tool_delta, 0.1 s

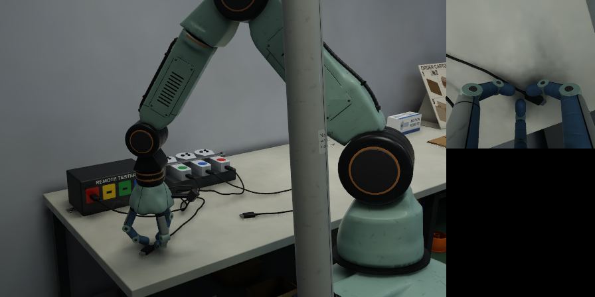R -146 517 983, 3 100 4, -47 5 -88, 21, tips 0 -18 133, 16 9 132, -16 9 132. Base. Camera 525, 0 29 96, 100 -1 0

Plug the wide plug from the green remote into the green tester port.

R500500503500500500499t500500499i501500500m500500500 B500500500
